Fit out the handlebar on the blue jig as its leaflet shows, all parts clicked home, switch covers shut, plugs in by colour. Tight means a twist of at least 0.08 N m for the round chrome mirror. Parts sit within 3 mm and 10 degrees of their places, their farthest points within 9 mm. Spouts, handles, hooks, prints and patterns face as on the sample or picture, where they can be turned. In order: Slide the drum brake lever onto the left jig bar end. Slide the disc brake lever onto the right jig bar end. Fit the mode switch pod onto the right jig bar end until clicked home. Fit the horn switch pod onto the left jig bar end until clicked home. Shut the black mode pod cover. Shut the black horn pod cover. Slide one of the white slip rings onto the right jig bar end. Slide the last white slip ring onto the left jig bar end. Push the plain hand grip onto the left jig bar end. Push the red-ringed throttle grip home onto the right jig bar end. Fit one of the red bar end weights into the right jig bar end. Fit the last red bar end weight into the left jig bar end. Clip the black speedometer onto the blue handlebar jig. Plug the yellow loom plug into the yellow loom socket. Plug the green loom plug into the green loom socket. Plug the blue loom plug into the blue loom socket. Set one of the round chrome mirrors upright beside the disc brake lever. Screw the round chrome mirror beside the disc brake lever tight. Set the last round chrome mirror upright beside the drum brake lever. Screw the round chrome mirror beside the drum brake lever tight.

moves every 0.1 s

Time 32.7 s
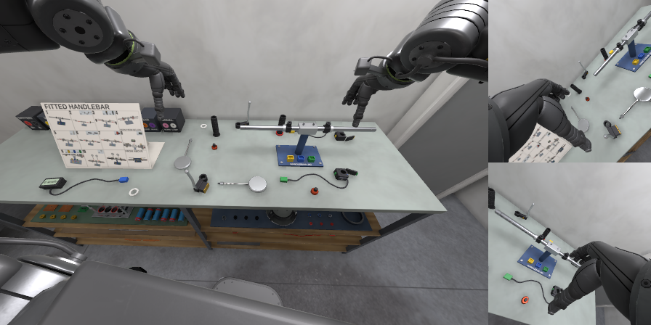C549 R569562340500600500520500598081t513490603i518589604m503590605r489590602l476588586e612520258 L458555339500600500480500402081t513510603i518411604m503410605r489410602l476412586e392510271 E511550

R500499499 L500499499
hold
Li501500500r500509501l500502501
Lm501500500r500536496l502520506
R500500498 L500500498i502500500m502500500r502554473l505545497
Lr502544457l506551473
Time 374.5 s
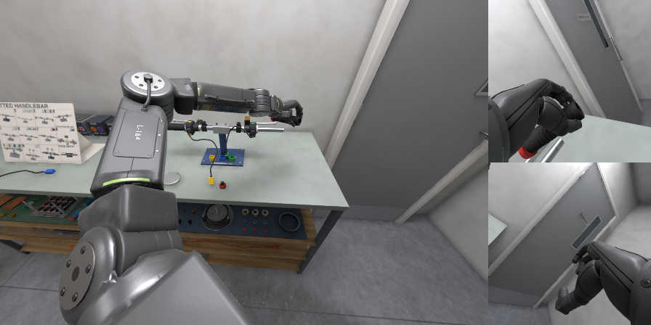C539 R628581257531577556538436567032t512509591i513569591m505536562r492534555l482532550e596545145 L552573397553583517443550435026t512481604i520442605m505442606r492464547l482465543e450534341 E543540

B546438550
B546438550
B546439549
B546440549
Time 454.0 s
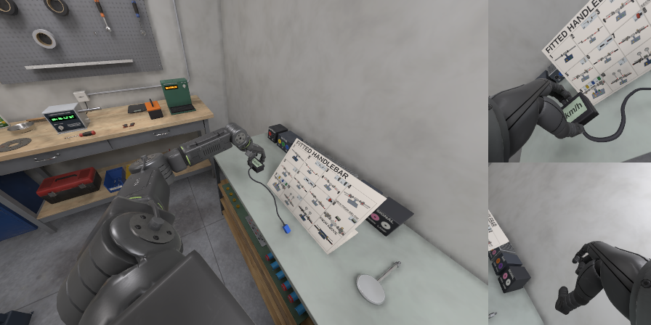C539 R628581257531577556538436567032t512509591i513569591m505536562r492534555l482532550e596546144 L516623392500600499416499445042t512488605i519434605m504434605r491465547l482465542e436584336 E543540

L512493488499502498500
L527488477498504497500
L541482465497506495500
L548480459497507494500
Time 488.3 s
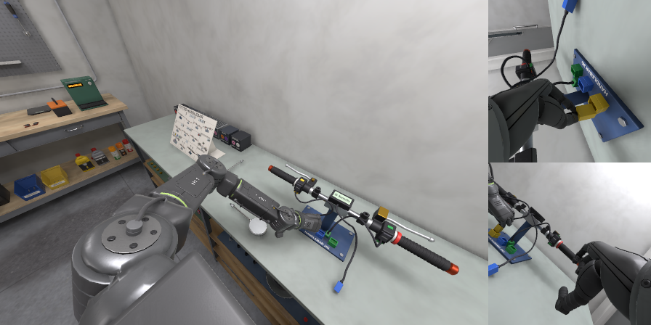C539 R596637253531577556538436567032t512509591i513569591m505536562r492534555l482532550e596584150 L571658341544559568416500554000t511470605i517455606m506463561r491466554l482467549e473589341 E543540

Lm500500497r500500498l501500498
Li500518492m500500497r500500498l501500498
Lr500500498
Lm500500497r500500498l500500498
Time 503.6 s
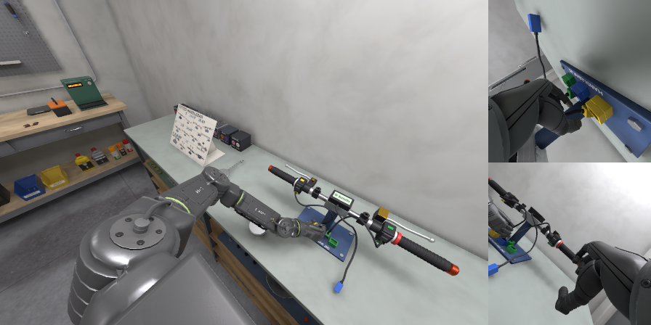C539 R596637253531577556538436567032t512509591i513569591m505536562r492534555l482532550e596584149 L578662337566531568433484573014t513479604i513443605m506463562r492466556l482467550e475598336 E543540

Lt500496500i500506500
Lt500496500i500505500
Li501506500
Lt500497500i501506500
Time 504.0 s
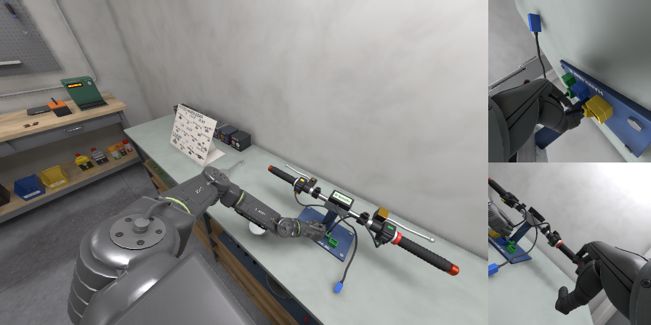C539 R596637253531577556538436567032t512509591i513569591m505536562r492534555l482532550e596584149 L578662337566531568433484573006t513474604i513449606m506463562r492466556l482467550e475598336 E543540

Lt500496500i501506500
Lt500496500i501506500
Lt500496500i501506499
Lt500496500i501506498
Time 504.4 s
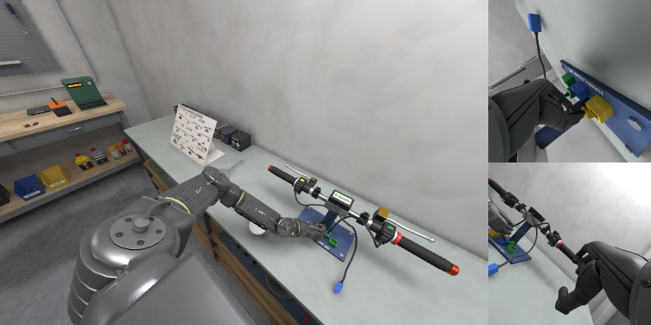C539 R596637253531577556538436567032t512509591i513569591m505536562r492534555l482532550e596584149 L578662337566531568433484573000t513472605i514455606m506463562r492466556l482467550e475597336 E543540

Lt500494500i501507498
Lt500494500i501506498
Lt500493499i500502499
Lt500493498i500507498
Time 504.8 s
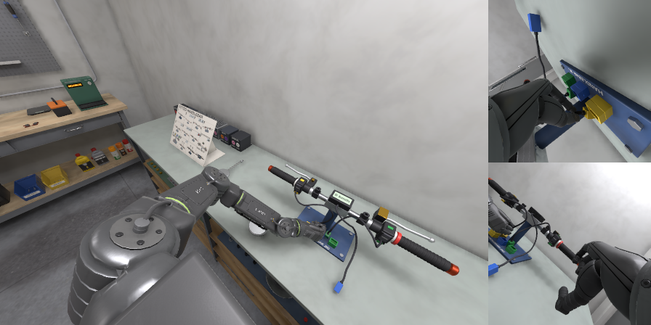C539 R596637253531577556538436567032t512509591i513569591m505536562r492534555l482532550e596584149 L578662337566531568433484573000t513470606i514455606m506463562r492466556l482467550e475598336 E543540

Lt501488496i502512496m500500498r500500498l500500499
Lt502484494i503516494m500500497l501500498
Lr500500497
Lm500500497l501500498
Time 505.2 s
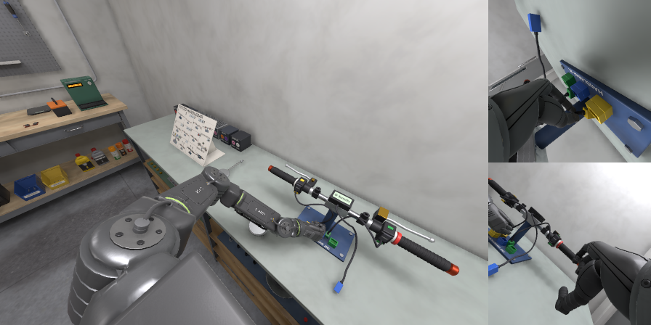C539 R596637253531577556538436567032t512509591i513569591m505536562r492534555l482532550e596584149 L578662337566531568433484573000t512470605i514455606m506463560r492466554l482467548e475598336 E543540

Lr500500498l500500498
Lm500500497r500500498l500500498
Lr500500498l500500498
Lm500500497r500500498
Lr500500498l500499498
Lm500500498r500500498
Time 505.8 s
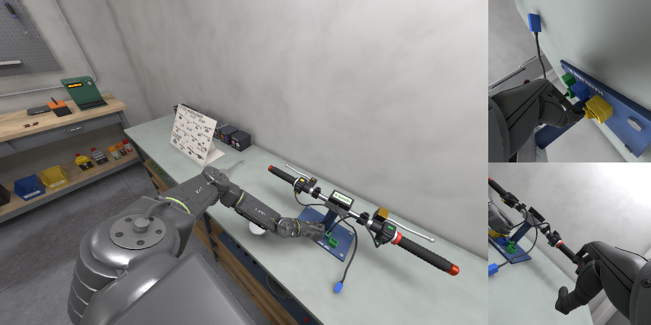C539 R596637253531577556538436567032t512509591i513569591m505536562r492534555l482532550e596584149 L578662337566531568433484573000t512470605i514455606m506463555r492467550l482466544e475598336 E543540

L498494499m500500498r500499498
L496485498m500499498l500499499
L492478495
L486476489r500499499l500499499
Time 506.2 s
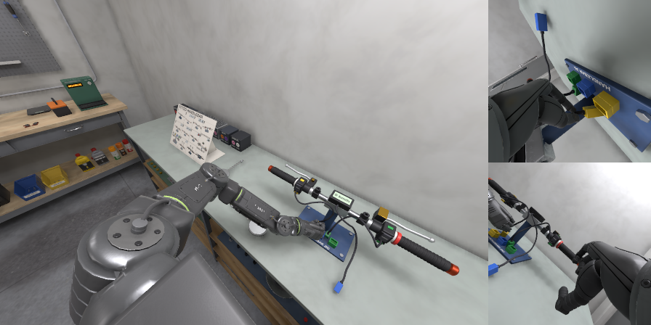C539 R596637253531577556538436567032t512509591i513569591m505536562r492534555l482532550e596584149 L576657336566531568433484573000t512470605i514455606m506462553r492466548l482465543e473595337 E543540

L478480482
L471486476
L467493472497499501500r499499499e480493504
L466499470492498503500e481495503
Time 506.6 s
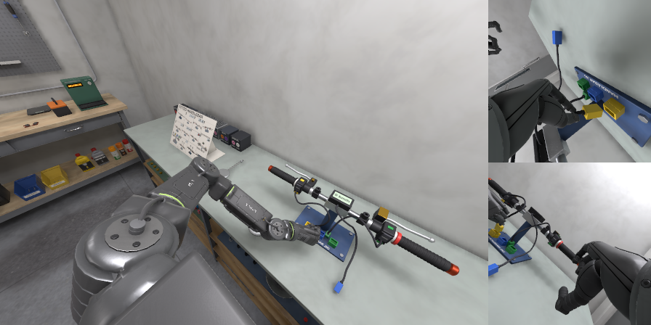C539 R596637253531577556538436567032t512509591i513569591m505536562r492534555l482532550e596584149 L567653329566533568433484572000t512470605i514455606m506462553r491465547l482465543e467591340 E543540

L469504470485496504500e483498501
L472508471481495505500r500499500e485499500
L476511474480495505500
L479515479482496505500
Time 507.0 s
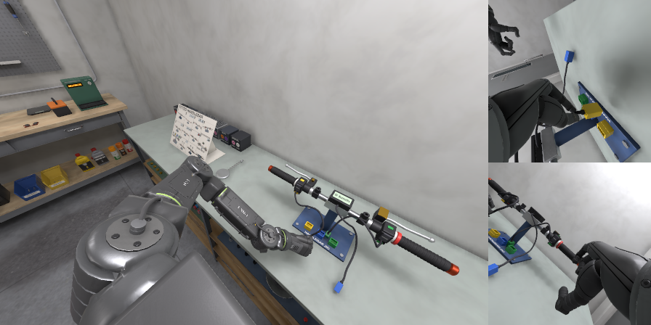C539 R596637253531577556538436567032t512509591i513569591m505536562r492534555l482532550e596584149 L558656319560550563430495571000t512470605i514455606m506462553r491464547l482465543e462590340 E543540

L485519485487497504500
L491521492492498502500
L496518496
L498511499
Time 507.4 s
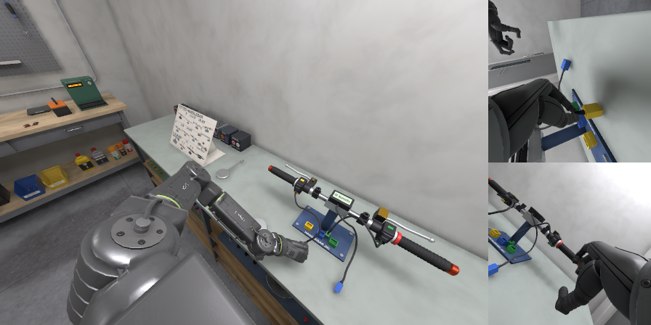C539 R596637253531577556538436567032t512509591i513569591m505536562r492534555l482532550e596584149 L555663316557557559428500569000t512470605i514455606m506462553r491464547l482465543e460594338 E543540

hold
hold
hold
hold
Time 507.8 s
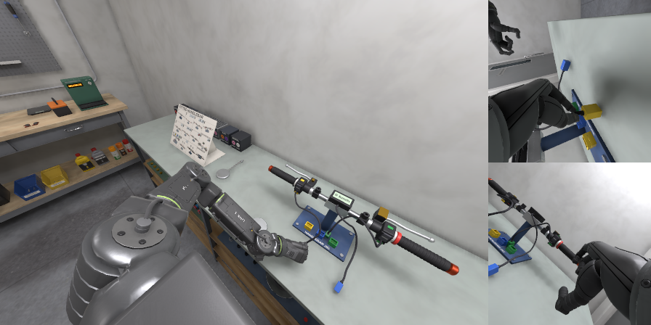C539 R596637253531577556538436567032t512509591i513569591m505536562r492534555l482532550e596584150 L555663317557557559428500569000t512470605i514455606m506462553r491464547l482465543e460595338 E543540

L500500500
hold
hold
hold
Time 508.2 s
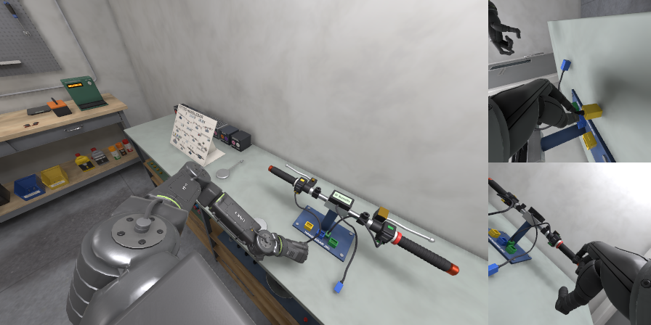C539 R596637253531577556538436567032t512509591i513569591m505536562r492534555l482532550e596584150 L555663316557557559428500569000t512470605i514455606m506462553r491464547l482465543e460594338 E543540

hold
L499502500t501488496i502511496m500501502r500501501l500501501
L499503500t501500498i500498499m500501505r500502503l501502503
Lt500510499i499487499m500501506r500503506l501502506
Lt500513500i499484499m500501507r500501505l500501503
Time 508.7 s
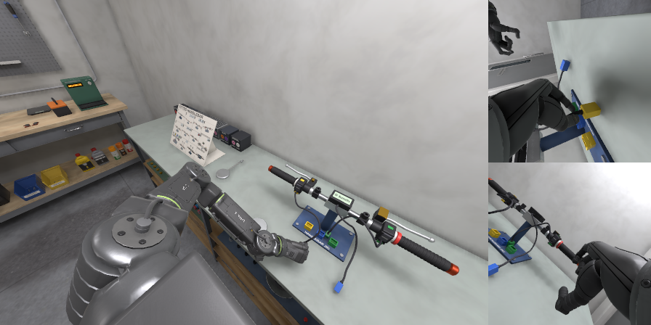C539 R596637253531577556538436567032t512509591i513569591m505536562r492534555l482532550e596584150 L555664316557558559428500569006t512474604i513449605m506463558r492466551l482467547e460595338 E543540

Lt500512500i499485499m500502504l500500502
Lt500505500i499493500m500500503r500500502l500500501
Li500499500
Lr500500502l500500501
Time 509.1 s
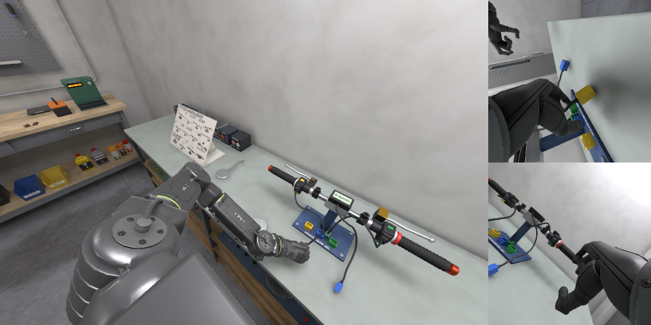C539 R596637253531577556538436567032t512509591i513569591m505536562r492534555l482532550e596584149 L554664316557558559428500570018t512482604i512439605m506464562r492466554l482467548e460595338 E543540

Ll500500501
hold
Ll501500501
hold
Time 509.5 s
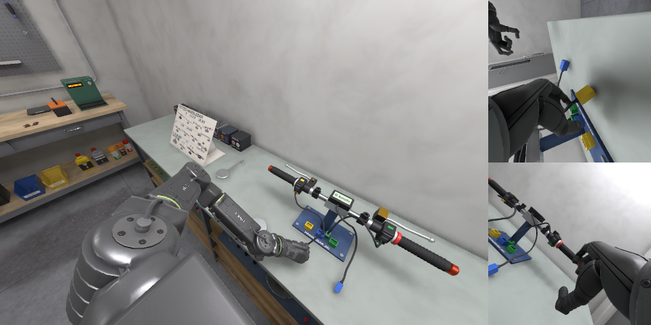C539 R596637253531577556538436567032t512509591i513569591m505536562r492534555l482532550e596584149 L554664316557558559428500570018t512482604i513439605m506464562r492466555l482467549e460595338 E543540

L496497496
L491493492
L488490489
L487489488
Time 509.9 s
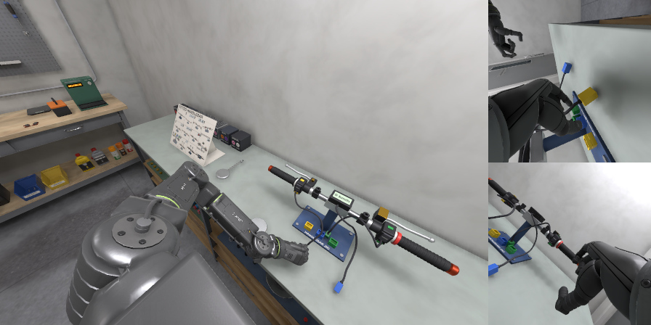C539 R596637253531577556538436567032t512509591i513569591m505536562r492534555l482532550e596584149 L552662314557558559428500569018t512482604i513439605m506464562r492466555l482467550e458594338 E543540

L490492491
hold
hold
hold
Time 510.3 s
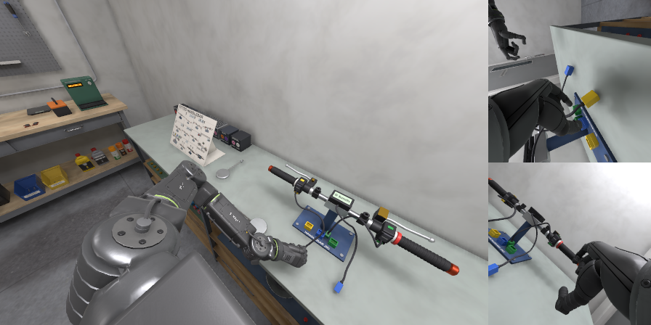C539 R596637253531577556538436567032t512509591i513569591m505536562r492534555l482532550e596584149 L550660312557558559428500569018t512482604i513439605m506464562r492466555l482467550e457593338 E543540

hold
Lt500501500i500499501m499500501
Lt500507501i501492502m499499510
Lt500517501i503483501m498489528
Lt500524500i505480500m498463540
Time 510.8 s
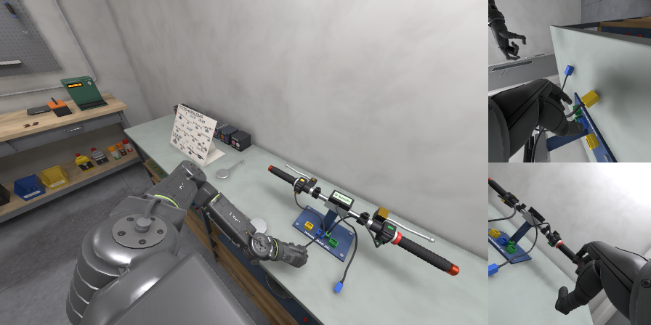C539 R596637253531577556538436567032t512509591i513569591m505536562r492534555l482532550e596584149 L550660312557558559428500570030t512489605i514431607m505463575r492466555l482467550e457593338 E543540

Lt500521498i505482498m500452531
Li504488498
Lm502478501
hold
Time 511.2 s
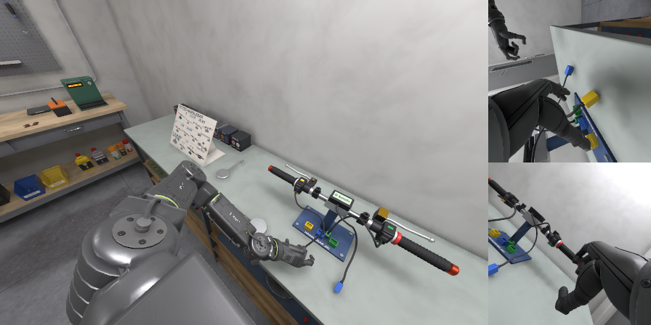C539 R596637253531577556538436567032t512509591i513569591m505536562r492534555l482532550e596584149 L550660312557558559428500570081t512510604i519412605m505415606r492466555l482467550e457593338 E543540

hold
L500502499497496500500t500498501i501503501m500504500
L503504499493492500500t500492501i501509500m500511500
L505506498490488501500t500489501i500511500m500513500
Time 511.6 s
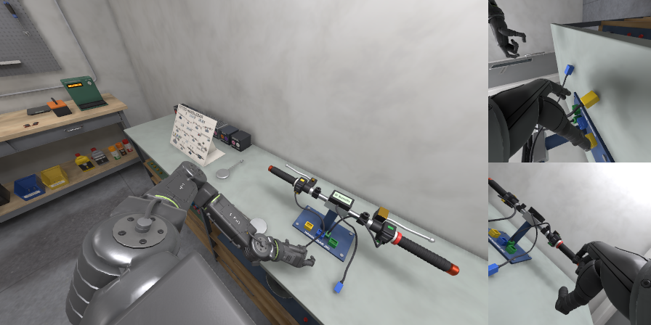C539 R596637253531577556538436567032t512509591i513569591m505536562r492534555l482532550e596584149 L551661312555559559426502567079t512508604i520417606m505416605r492466555l482467550e457594338 E543540

L506507498488485501500t500489500i500509499m500512500
L507507498487484501500i500510499m500512500
L507508498487484501500t500496499i500512500m500512500e513510495
L507507498488484501500t500496498i500508500m500505500
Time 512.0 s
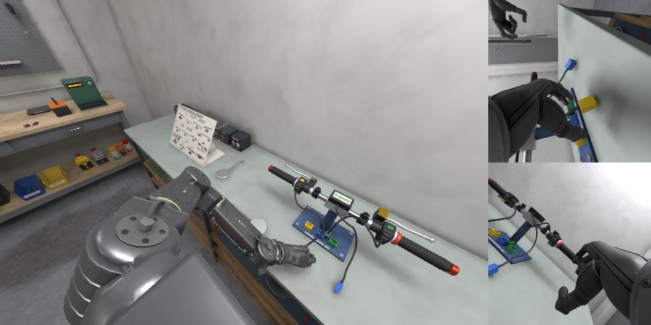C539 R596637253531577556538436567032t512509591i513569591m505536562r492534555l482532550e596584149 L553664312543569558415509552052t512496605i520431605m505432605r492466555l482467550e460598336 E543540

L506508498489485501500t500490499i500505500m500505500
L504508498491488500500t500489500i500503500
L502507497494492500500t501494500i500505500m500505499
L499505497t500499500i500501500m500501500
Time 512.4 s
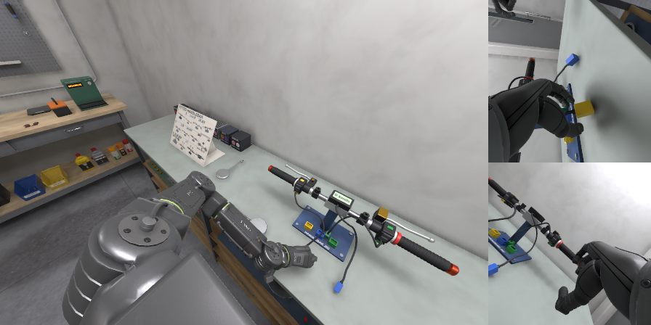C539 R596637253531577556538436567032t512509591i513569591m505536562r492534555l482532550e596584149 L554667311534576556408513538036t512486604i520437605m505437605r492466555l482467550e463601334 E543540

L499503498t500498500i500501500m500501500
Lt501486498i499506499m500506499r500500499l500500499
Lt500499500i500502500m500501500r500500501l500500501
Lt500497500i500504500m500504500r500500501l500500501
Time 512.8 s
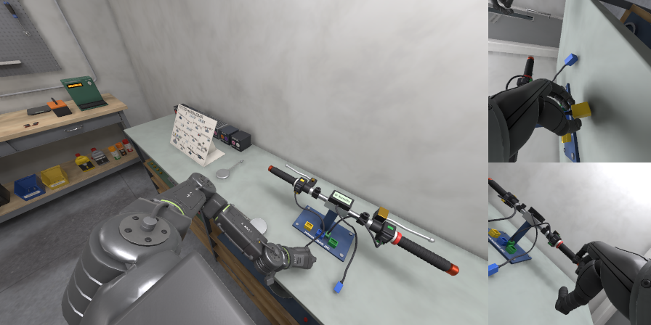C539 R596637253531577556538436567032t512509591i513569591m505536562r492534555l482532550e596584149 L554668311533576556408514536025t513479604i519441605m505441604r492466555l482467549e464602334 E543540

Lt499499501i501503501m500503501
hold
Lt500496500i500504500m500504500r500500499
Lt500495500i500506500m500505500
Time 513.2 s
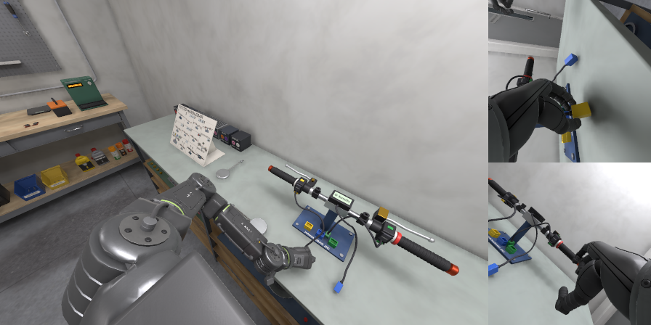C539 R596637253531577556538436567032t512509591i513569591m505536562r492534555l482532550e596584149 L554668311533576556408514536021t512478604i520444606m505445605r492466556l482467550e464602334 E543540

Li500506500m500505500
Lt500501500i500501500m500505500
Li499500499m500505500
Lm500505500
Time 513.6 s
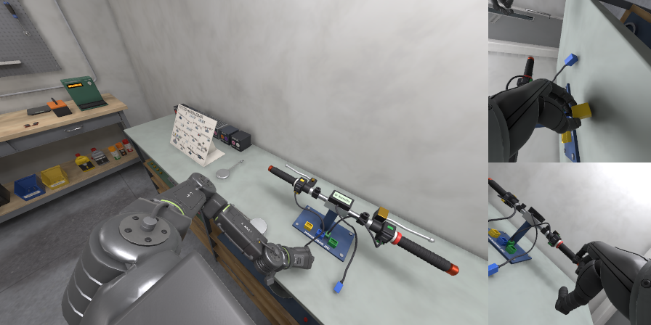C539 R596637253531577556538436567032t512509591i513569591m505536562r492534555l482532550e596584150 L554668311533576556408514536017t512478605i520446606m505451605r492466555l482467550e464602334 E543540

Lm500505500
Lm500505500
Lm500506500
Lm500506499
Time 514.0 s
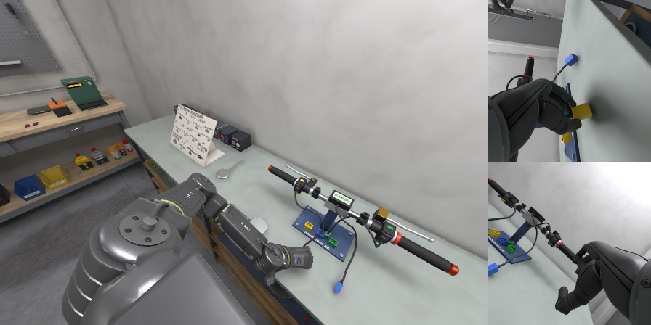C539 R596637253531577556538436567032t512509591i513569591m505536562r492534555l482532550e596584150 L554668311533576556408514536017t512480605i520446605m505454607r492466555l482467550e464602334 E543540

L498500500m500507499
Lt501490498i500503499m500506497l500500499
Lt502478494i499509498m499510494r500500498l500500498
Lt503468488i498513495m499515490
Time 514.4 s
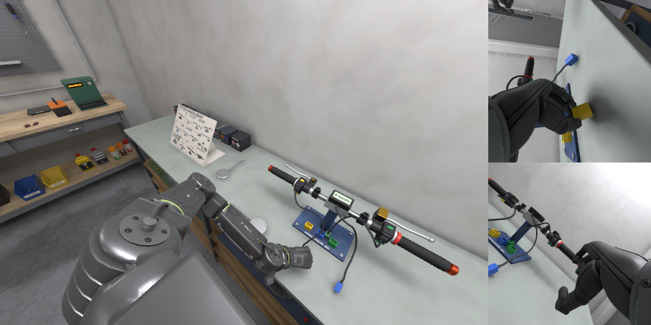C539 R596637253531577556538436567032t512509591i513569591m505536562r492534555l482532550e596584150 L554668311533576556408514536014t513478605i520448605m505455606r492466555l482467549e463602334 E543540

Lt503472489i498511496m499514491r500500497l501500498
Lt502481494i499507498m500510495l501499498
Lt502479493i500508497m500511494r500500498
Lt502476492i499510497m499513493r500500498l500500498
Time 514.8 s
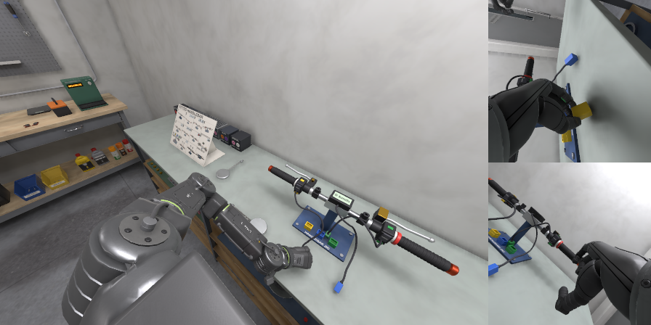C539 R596637253531577556538436567032t512509591i513569591m505536562r492534555l482532550e596584150 L554668311533576556408514536013t513477604i519448605m505455606r492466552l482466547e464602334 E543540

Li499511496r500500498l500500498
Lt502472490i498512496m496515492r500500498
Lt501475491i498511496m496514492r500500498l500500498
L499497499t502471488i497513495m496516491r500499498
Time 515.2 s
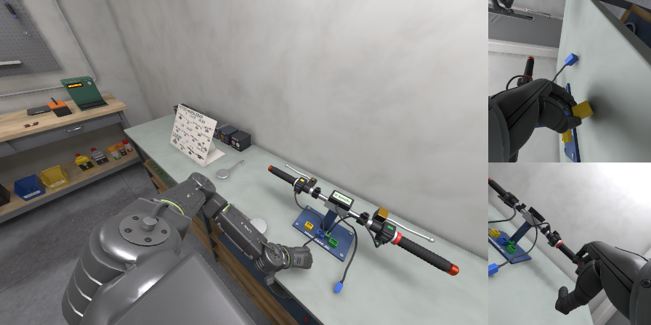C539 R596637253531577556538436567032t512509591i513569591m505536562r492534555l482532550e596584149 L554668311533576556408514536012t514476605i520448605m507456606r492466549l482466545e463602334 E543540

L499489500t502470488i497514495m496517491l500499498
L500481500t501476492i498511497m498514493r500499499
L499476500r500499499
L499477500i499512496
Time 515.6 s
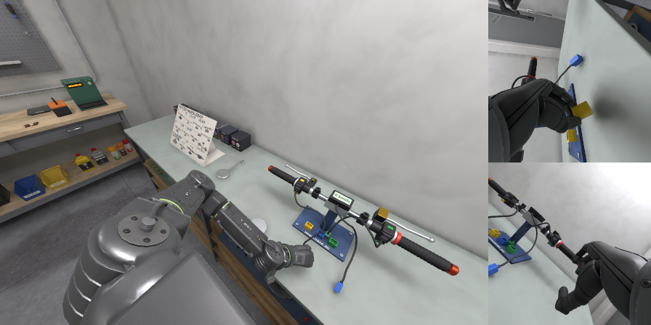C539 R596637253531577556538436567032t512509591i513569591m505536562r492534555l482532550e596584149 L554663311533576556408514537012t514477605i519448606m504456607r492465548l482465543e463600335 E543540

L499484500t501476492
Lt501482495i499508498m500510495r499499499
hold
hold
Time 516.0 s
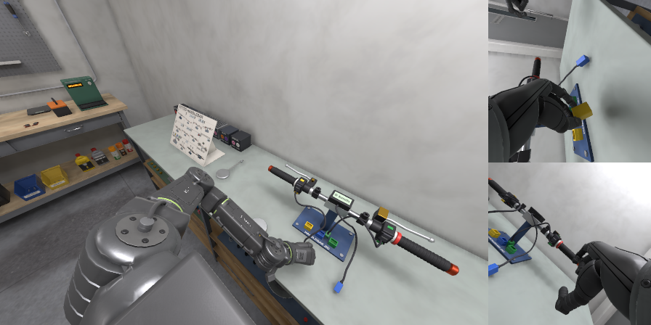C539 R596637253531577556538436567032t512509591i513569591m505536562r492534555l482532550e596584150 L554659311533576556408514536013t513478605i520449606m503456607r491464547l482465543e462598336 E543540

hold
L502499508504503498500e501496503
L506499516509506496500e501495503
L510498526515509495500
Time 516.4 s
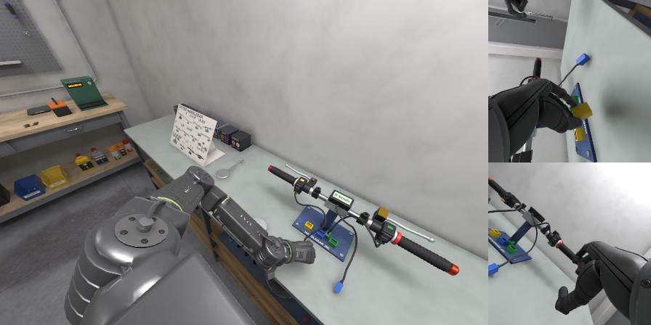C539 R596637253531577556538436567032t512509591i513569591m505536562r492534555l482532550e596584150 L555659313536573558409514539013t513478605i519449606m502457607r491464547l482465543e463597337 E543540

L512498530518511494500
L513499533519512494500
L513499533519512494500t501480494i499508497m502511494
L513499533519512494500t501477492i499510496m502512493
